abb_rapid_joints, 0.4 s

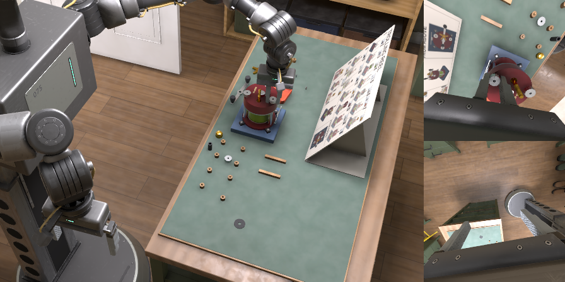R joints 158 38 -140 107 -78 46 -135, 440 -371 458, 0 0 -100, -99 -10 0, 110. L joints 102 42 -118 71 -74 15 40, 595 440 161, 0 0 -100, -98 -18 0, 22. Torso joints 846. Base. Camera 868 -813 1418, -23 61 -76, 93 37 2
T_ROB_R: MoveAbsJ [157.8,37.7,-140.2,107.0,-78.0,46.1,-135.1], vmax, fine, tool0;
T_ROB_R: g_MoveTo 110.0;
T_ROB_L: MoveAbsJ [101.9,41.6,-118.0,71.2,-73.7,14.5,39.9], vmax, fine, tool0;
T_ROB_L: g_MoveTo 22.0;
Set_torso [846.2];
Set_base [0.0,0.0,0.0];

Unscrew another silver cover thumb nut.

T_ROB_R: MoveAbsJ [157.9,37.6,-140.2,106.9,-78.1,46.2,-135.3], vmax, fine, tool0;
T_ROB_L: MoveAbsJ [101.6,41.7,-117.1,71.1,-74.4,14.2,96.4], vmax, fine, tool0;
T_ROB_L: g_MoveTo 13.0;
